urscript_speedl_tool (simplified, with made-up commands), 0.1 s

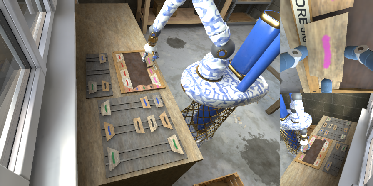R 135 742 984, -1 98 21, -96 -7 26, 60, tips 0 -38 147, 32 18 147, -34 20 146. Base. Camera 781, 7 76 65, 100 -10 0

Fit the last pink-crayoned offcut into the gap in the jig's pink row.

speedl(in_tool([0.016, 0.022, 0.010, 0.00, 0.00, 0.00]), a=5)
rq_move(154)
set_thumb([0.000, 0.000, 0.000])
set_index([0.000, 0.000, 0.000])
set_middle([0.000, 0.000, 0.000])
set_base([0.000, 0.000, 0.00])
